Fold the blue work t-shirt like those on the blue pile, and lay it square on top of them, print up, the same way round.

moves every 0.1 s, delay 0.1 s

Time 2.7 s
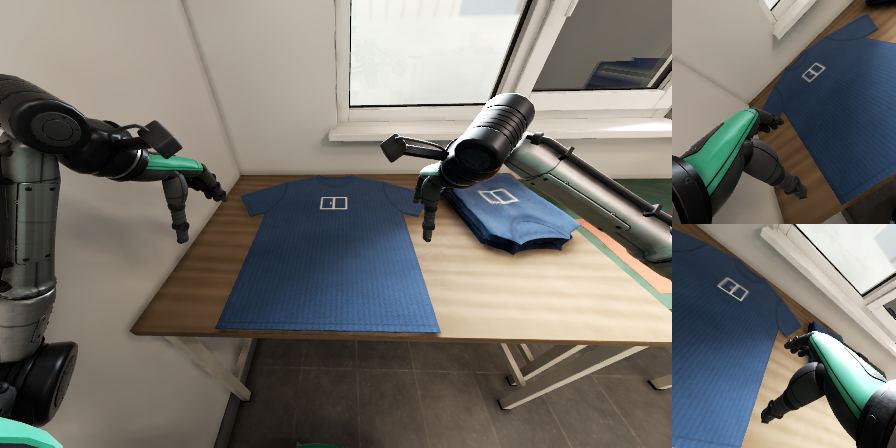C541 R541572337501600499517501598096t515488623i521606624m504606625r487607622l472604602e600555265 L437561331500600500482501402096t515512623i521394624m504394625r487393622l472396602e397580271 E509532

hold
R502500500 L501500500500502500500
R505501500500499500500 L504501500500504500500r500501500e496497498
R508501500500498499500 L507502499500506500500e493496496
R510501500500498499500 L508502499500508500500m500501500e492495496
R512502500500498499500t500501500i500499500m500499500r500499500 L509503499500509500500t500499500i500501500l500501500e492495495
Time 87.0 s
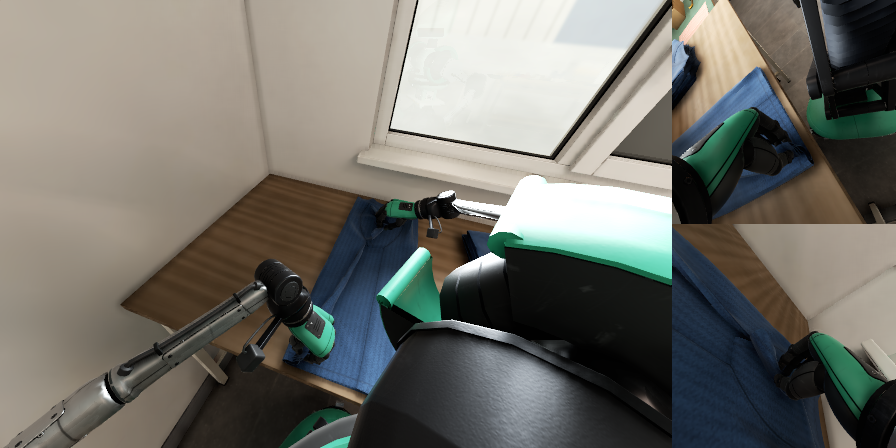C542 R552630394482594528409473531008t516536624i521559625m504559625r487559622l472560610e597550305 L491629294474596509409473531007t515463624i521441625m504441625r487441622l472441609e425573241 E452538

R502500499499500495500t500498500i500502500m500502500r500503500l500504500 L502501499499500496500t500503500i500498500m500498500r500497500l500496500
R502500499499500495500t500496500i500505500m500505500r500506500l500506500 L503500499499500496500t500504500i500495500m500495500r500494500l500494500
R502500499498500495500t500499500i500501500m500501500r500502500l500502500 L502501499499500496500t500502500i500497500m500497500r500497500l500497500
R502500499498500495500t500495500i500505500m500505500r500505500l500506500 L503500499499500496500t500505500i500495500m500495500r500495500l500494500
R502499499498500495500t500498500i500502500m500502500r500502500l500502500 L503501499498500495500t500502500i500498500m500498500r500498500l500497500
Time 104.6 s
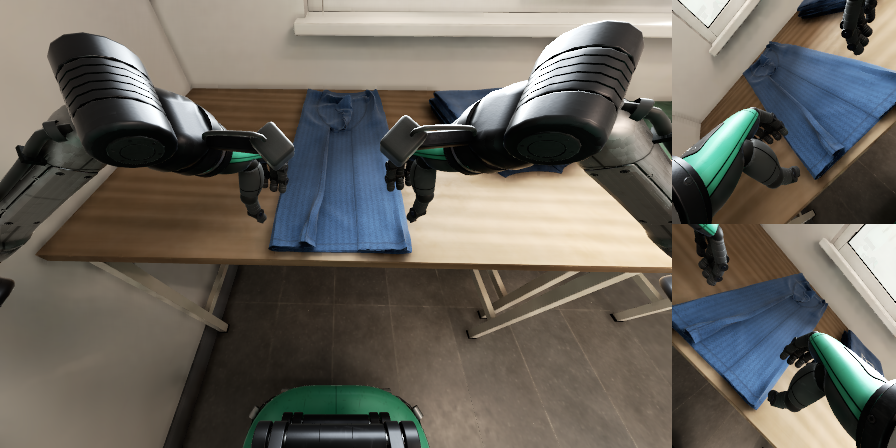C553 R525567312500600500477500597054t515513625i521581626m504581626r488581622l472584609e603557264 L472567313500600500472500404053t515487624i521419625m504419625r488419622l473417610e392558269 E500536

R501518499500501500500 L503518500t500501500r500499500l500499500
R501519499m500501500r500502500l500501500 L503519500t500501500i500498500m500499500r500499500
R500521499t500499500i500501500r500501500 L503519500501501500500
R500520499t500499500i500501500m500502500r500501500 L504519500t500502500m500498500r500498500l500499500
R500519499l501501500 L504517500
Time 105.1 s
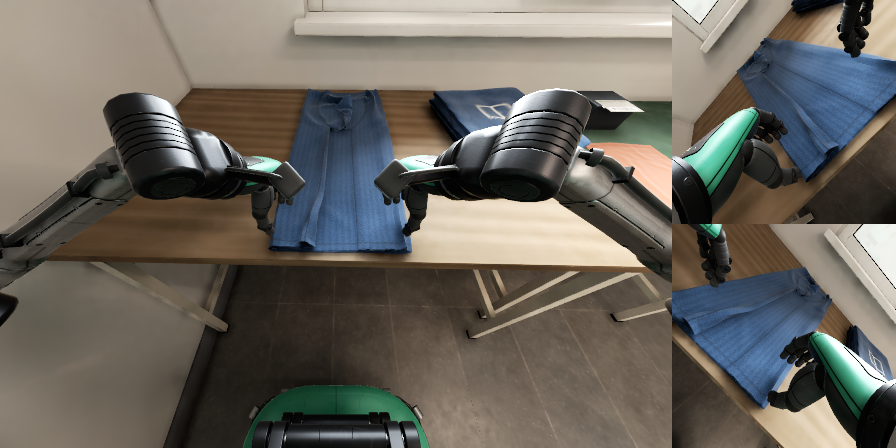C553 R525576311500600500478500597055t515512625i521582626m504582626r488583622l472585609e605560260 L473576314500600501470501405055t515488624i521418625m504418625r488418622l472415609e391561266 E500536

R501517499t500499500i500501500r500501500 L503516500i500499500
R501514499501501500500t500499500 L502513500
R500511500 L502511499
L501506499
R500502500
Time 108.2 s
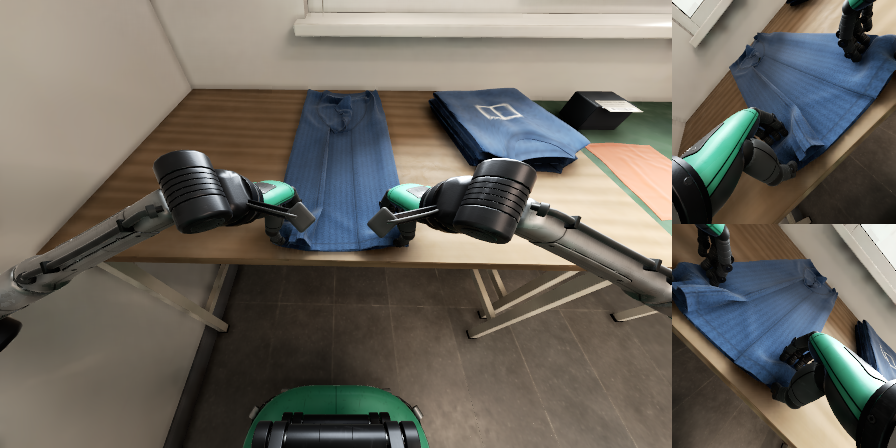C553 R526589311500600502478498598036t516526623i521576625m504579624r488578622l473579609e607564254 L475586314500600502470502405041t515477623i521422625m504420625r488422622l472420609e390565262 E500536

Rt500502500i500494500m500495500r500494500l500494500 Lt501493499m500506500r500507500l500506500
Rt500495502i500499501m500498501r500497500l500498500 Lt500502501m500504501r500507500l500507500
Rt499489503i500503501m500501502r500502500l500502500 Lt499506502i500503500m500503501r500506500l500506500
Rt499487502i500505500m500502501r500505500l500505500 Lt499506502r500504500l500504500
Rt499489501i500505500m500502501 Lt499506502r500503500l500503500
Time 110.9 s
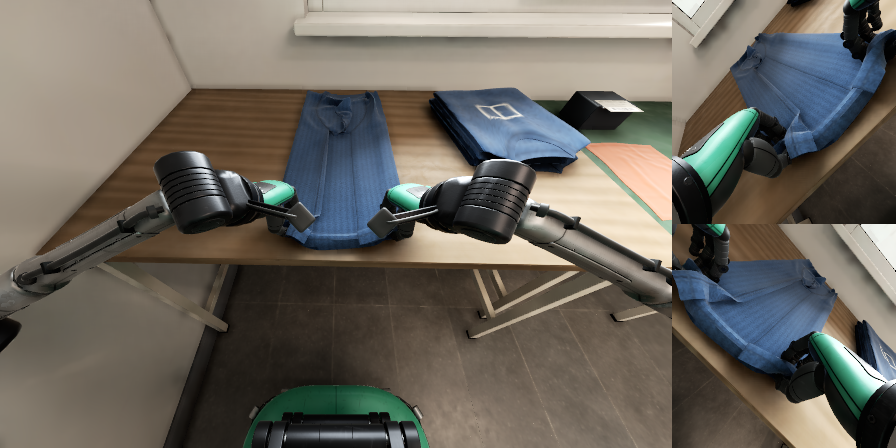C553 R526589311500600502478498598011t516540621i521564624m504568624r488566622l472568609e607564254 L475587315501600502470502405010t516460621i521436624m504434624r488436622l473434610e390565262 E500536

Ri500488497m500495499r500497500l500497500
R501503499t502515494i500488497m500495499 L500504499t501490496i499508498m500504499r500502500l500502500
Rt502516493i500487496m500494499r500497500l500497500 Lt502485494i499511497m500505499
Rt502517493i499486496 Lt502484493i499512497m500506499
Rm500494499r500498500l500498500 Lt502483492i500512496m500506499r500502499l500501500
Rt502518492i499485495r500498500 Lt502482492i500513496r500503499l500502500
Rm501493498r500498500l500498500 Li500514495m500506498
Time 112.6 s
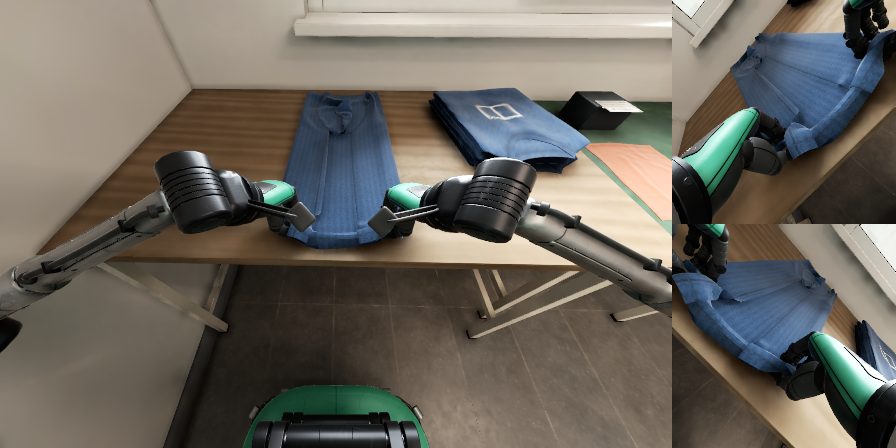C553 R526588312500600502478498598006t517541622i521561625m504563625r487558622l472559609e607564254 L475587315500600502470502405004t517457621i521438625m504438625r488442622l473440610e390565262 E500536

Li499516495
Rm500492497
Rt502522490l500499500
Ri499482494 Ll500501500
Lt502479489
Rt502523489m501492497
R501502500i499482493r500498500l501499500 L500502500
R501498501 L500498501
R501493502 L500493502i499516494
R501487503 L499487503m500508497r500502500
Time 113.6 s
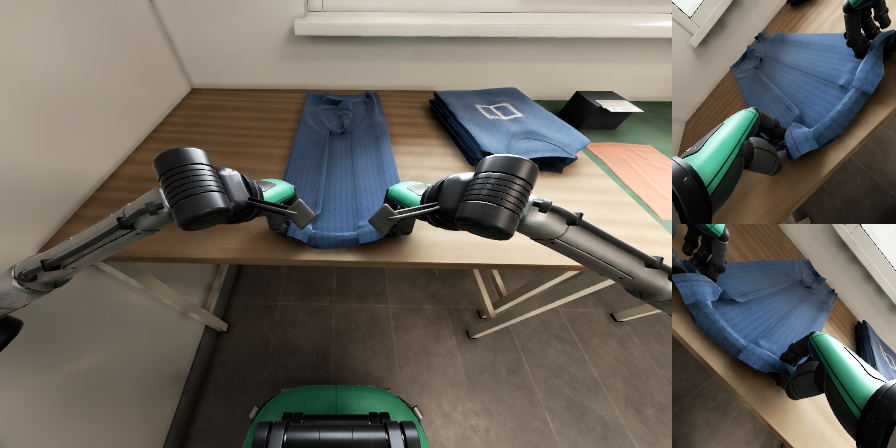C553 R526588312500600501478499598005t517541622i521561626m504561625r487556622l473557609e607564254 L475586315500600501470501405004t517457622i521439625m504439625r488443622l473442609e391565262 E500536

R500482503499500500500 L500482504
R500480504 L500480505
R501479506 L500479506
R501478507 L499478507
R500477508 L500476508499500500500t502478489i499517494
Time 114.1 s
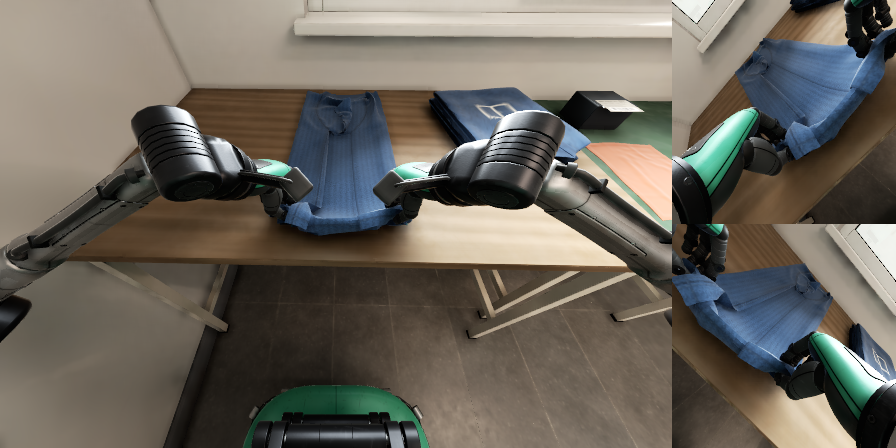C553 R526578314500600500478500598005t517541622i521561626m504561625r487556622l473557609e605562258 L474577317500600501470501405003t517457622i521439625m504439625r488444622l473442609e392563266 E500536

R500477509 L500476509e506489513
R501476510 L500476511e506488513
R501476511 L500476512m501508497
R501477512 L499477513l500501500
R501478513 L500478514
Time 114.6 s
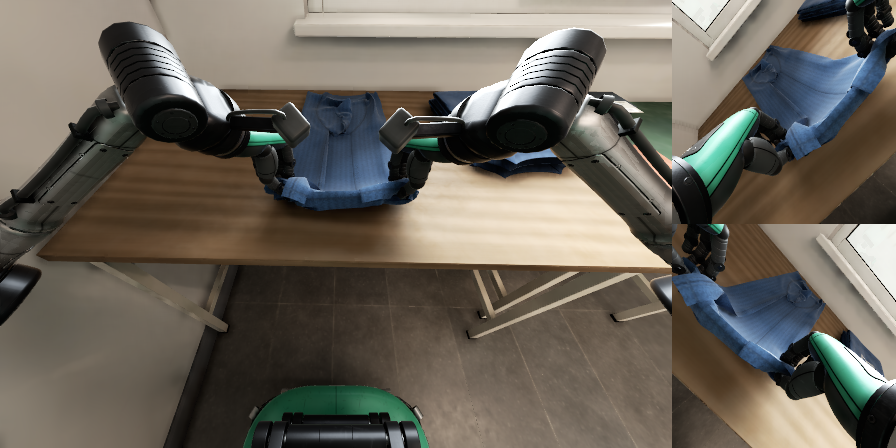C553 R527567319500600500478500598005t517541622i521561626m504561625r487556622l473557609e602558264 L474565322500600500470500405003t517457622i522439625m504439625r488444622l473442609e396558273 E500536

R501478515 L500479515
R500479515 L500479515
R501480517500500500500 L499480517
R501481518 L500481518
R501481519 L500482519
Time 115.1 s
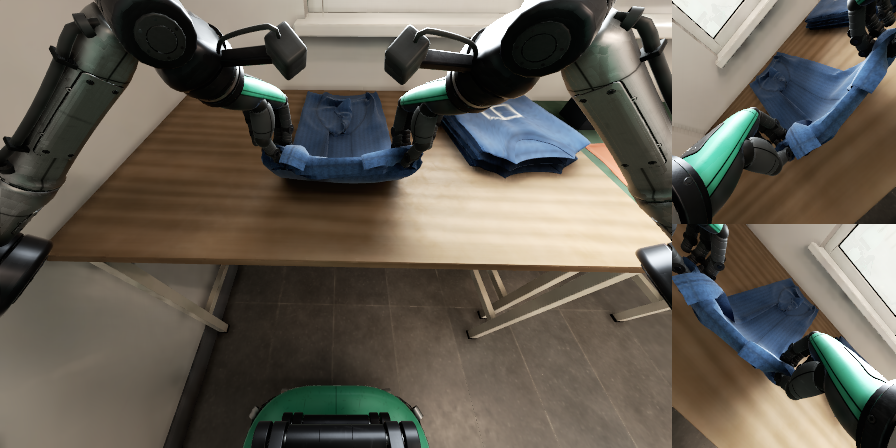C553 R527557327500600500478500598005t517541622i521561626m504561625r487556622l473557609e598554271 L475555330500600500470500405003t517457622i522439625m504439625r488444622l473443609e401553279 E500536

R500482519 L500482520
R501484520 L500484520
R501486520e493488510 L500485520
R501487520e493488509 L500487520
R500488518 L500489519
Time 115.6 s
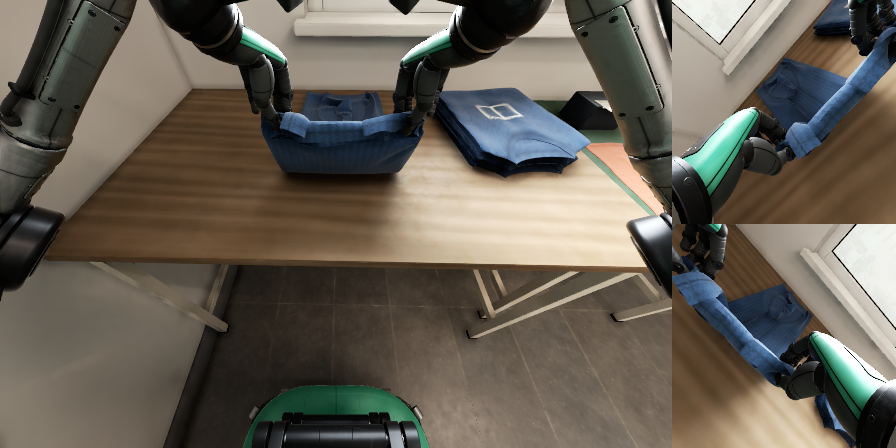C553 R528548337500600500478501598005t517541622i521561626m504561625r487556622l473557609e593549277 L475546340500600499470500405003t517457622i522439625m504439625r488444622l473443609e406548284 E500536

R500489517 L500490518
R500491515 L500491515
R501493514 L500492514
R501494512 L500494512
R500496508 L500496508
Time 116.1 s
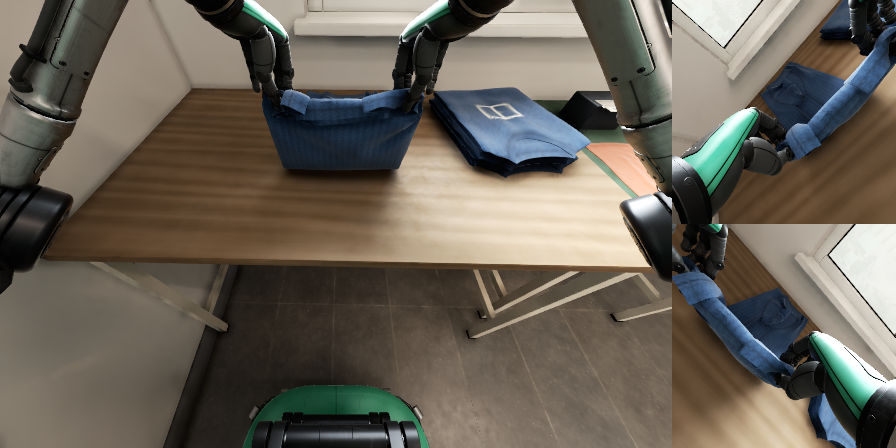C553 R528544345500600500478500598005t517541622i521561626m504561625r487556622l473557609e590545280 L475542348500600500470500405003t517457622i522439625m504439625r488444622l473443609e410544287 E500536

R500497504
L500499500
hold
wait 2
L500499500500500501500 B502500499
B507500499
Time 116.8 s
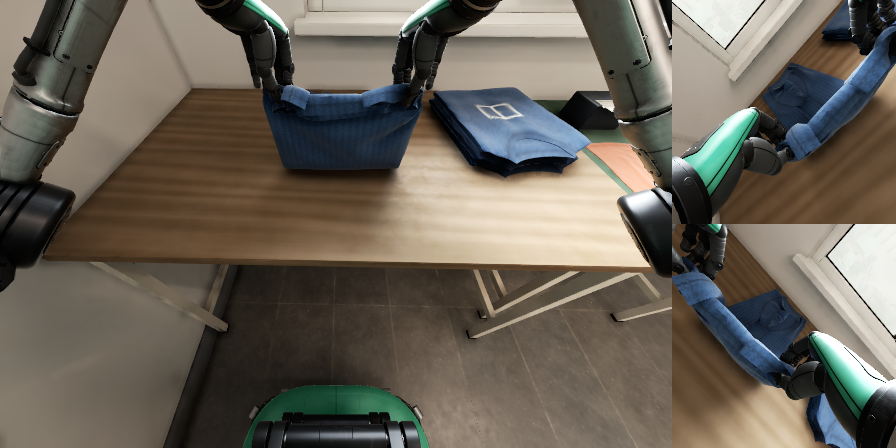C553 R528543347500600500478500598005t517541622i521561626m504561625r487556622l473557609e589544281 L475541350500600500470500405003t517457622i522439625m504439625r488444622l473443609e411543288 E500536

B512500500
B518500501
B523500500
B527499500
B530499500
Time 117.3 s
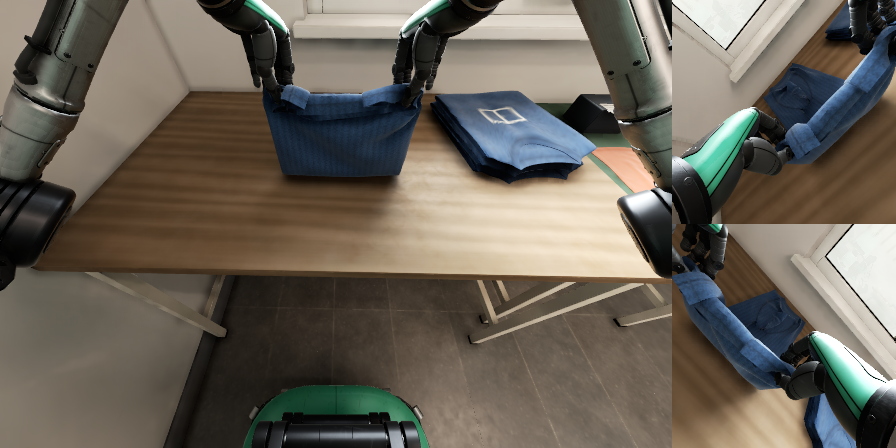C553 R528543347500600500478500598005t517541622i521561626m504561625r487556622l473557609e589544281 L475541350499600500470500405003t517457622i522439625m504439625r488444622l473443609e412543288 E500536

L500500500 B534499501
B536500500
B537500500
B538500500
B538499501
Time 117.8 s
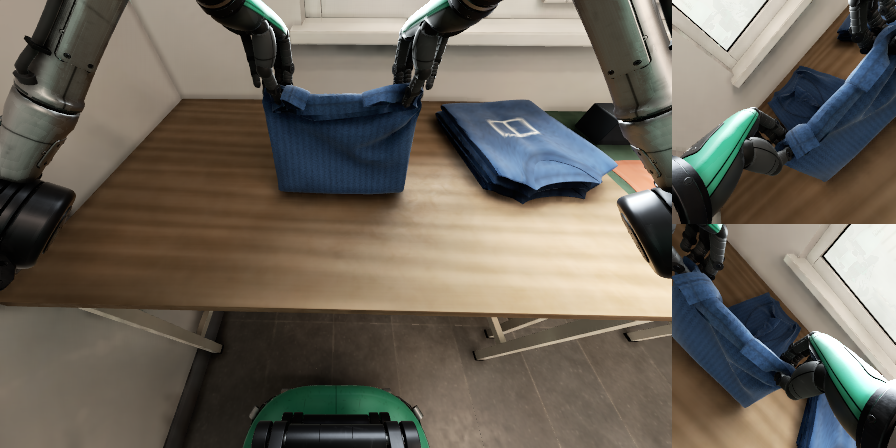C553 R528543347500600500478500598005t517541622i521561626m504561625r487556622l473557609e589544281 L475541350499600500470500405003t517457622i522439625m504439625r488444622l473443609e411543288 E500536

B536499501
B533499500
B530500500
B526500500
B521500500
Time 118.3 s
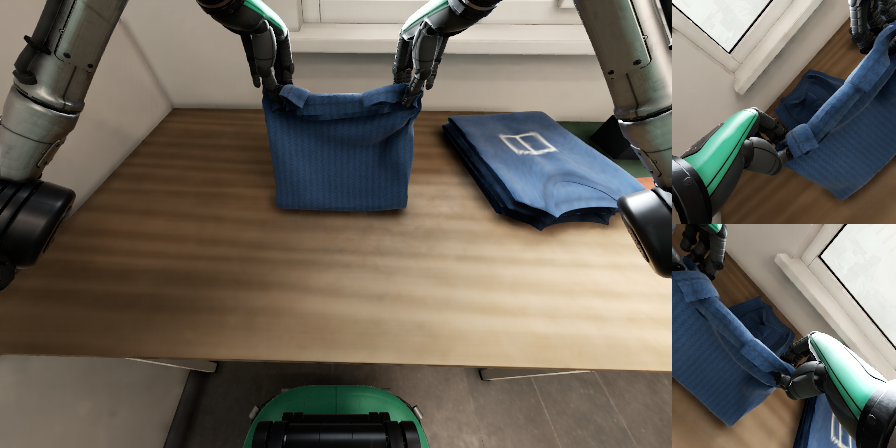C553 R528543347500600500478500598005t517541622i521561626m504561625r487556622l473557609e589544281 L475541350499600500470500405003t517457622i522439625m504439625r488444622l473443609e411543287 E500536

B516499500
B511500500
R500499498500500500500 B506500500
hold
hold
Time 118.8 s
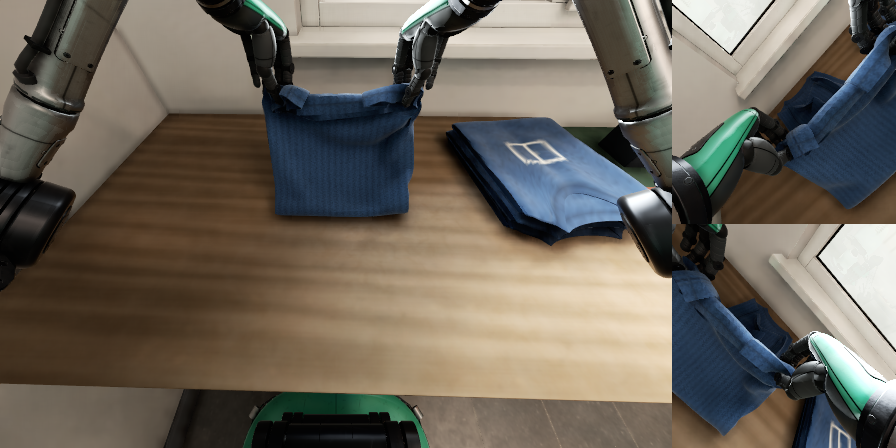C553 R528543347500600500478500598005t517541622i521561626m504561625r487556622l473557609e588544281 L475541350499600500470500405003t517457622i522439625m504439625r488444622l473443609e411543287 E500536

hold
hold
hold
hold
hold
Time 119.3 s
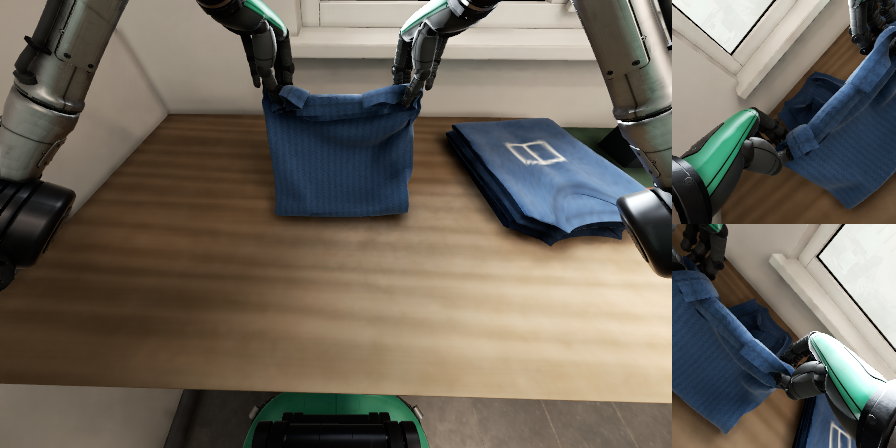C553 R528543347500600500478500598005t517541622i521561626m504561625r487556622l473557609e589544281 L475541350499600500470500405003t517457622i522439625m504439625r488444622l473443609e411543288 E500536

hold
hold
R500501504 L500501503
R500502508 L501503507
R501504511 L501504511
R501505513 L501505513
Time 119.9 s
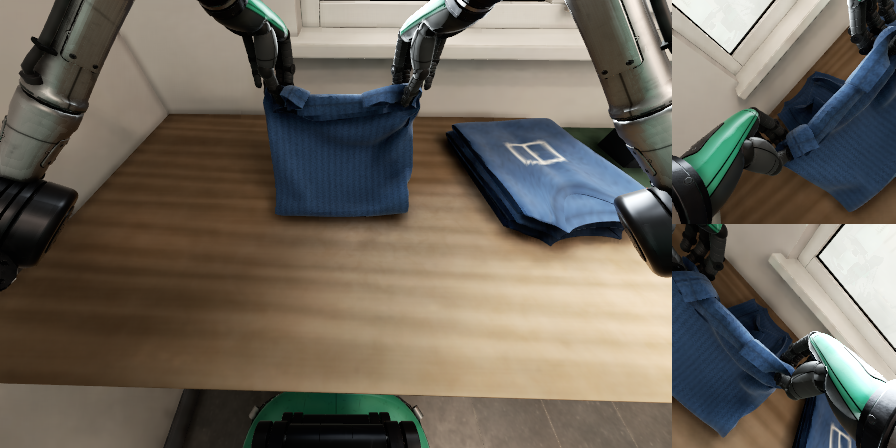C553 R528544349500600500478500598005t517541622i521561626m504561625r487556622l473557609e588544282 L476542352500600500470500405003t517457622i522439625m504439625r488444622l473443609e412543288 E500536

R501506515 L501506515
R501507516 L501507516
R502508517t501524489 L501508518
R502509519 L502509519
R501510520m500492497 L501510519
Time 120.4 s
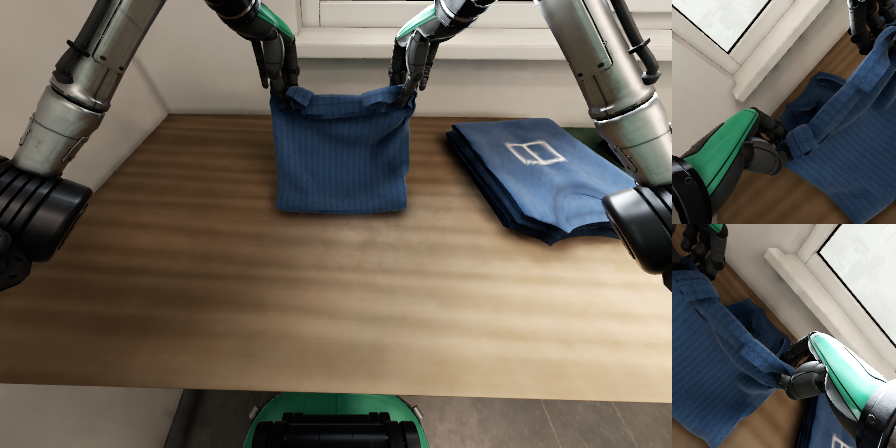C553 R529547357500600499478501598005t517541622i521561626m504561625r487556622l473557609e586544283 L476546360500600499470499405003t517457622i522439625m504439625r488444622l473443609e415543289 E500536

R501511520i499481493r500499500l500499500 L501511519
R501512519 L501513519
R501513519t502525488i498481493 L502514519
R501514519t501525488r500499500 L502514519
R501514519 L501514519
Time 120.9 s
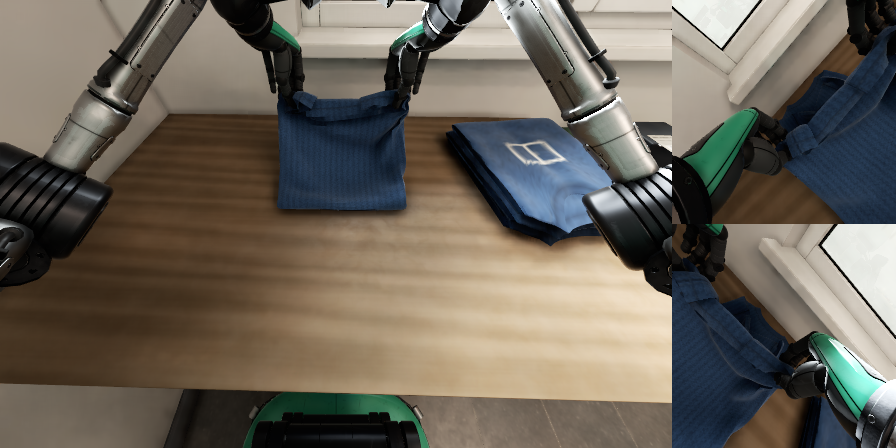C553 R530554367500600499478501598005t517541623i521561626m504561625r487555622l473556609e582545284 L478552370500600499470499405003t517457622i522439625m504439625r488444622l473443609e420543291 E500536

R501515518r500499500 L501515518
R501515517 L501516517501500500500
R501516516m501492497 L501516516
R500517516i500480493 L500517515
R501517515 L500517514
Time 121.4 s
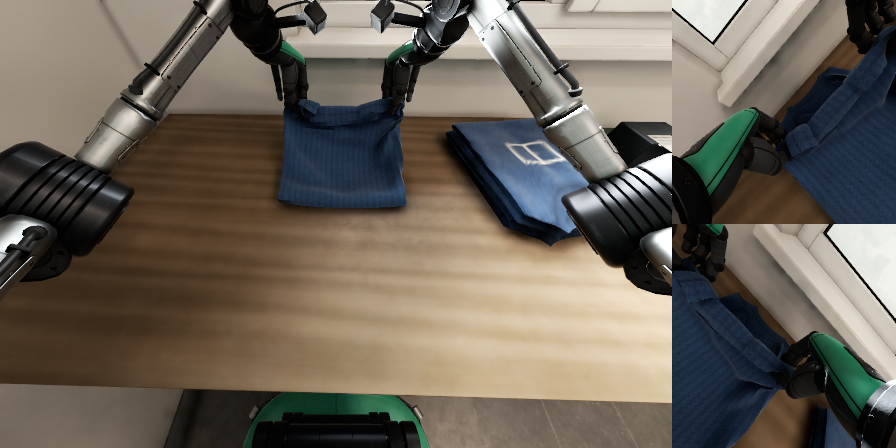C553 R530561376500600499478501598005t517542623i520562626m504560625r487555622l473556609e578546286 L478560379500600499470499405003t517457622i522439625m504439625r488444622l473443609e425544292 E500536

R500517513l500499500 L501517513
R501517512i499480492m500491496r500499500 L501517512
R501517511 L501517511
R500516510 L500516510
R500515509 L500514509
